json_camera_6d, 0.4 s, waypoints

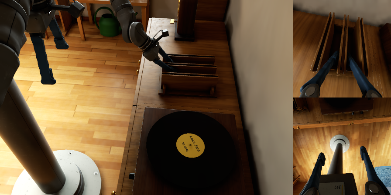R -236 -94 667, 0 67 74, -2 74 -67, 124. L 120 -132 1164, 70 53 48, -10 74 -67, 20. Camera 850, 0 -67 -74
{"right": {"position": [-0.236, -0.094, 0.667], "rotation": [1.000, 0.017, -0.014, -0.022, 0.743, -0.669], "gripper": 0.124}, "left": {"position": [0.120, -0.132, 1.164], "rotation": [0.708, -0.419, -0.568, -0.103, 0.735, -0.670], "gripper": 0.020}}

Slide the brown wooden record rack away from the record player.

{"right": {"position": [-0.237, -0.094, 0.667], "rotation": [1.000, 0.017, -0.015, -0.022, 0.743, -0.669], "gripper": 0.124}, "left": {"position": [0.121, -0.134, 1.160], "rotation": [0.703, -0.418, -0.575, -0.106, 0.739, -0.666], "gripper": 0.012}}
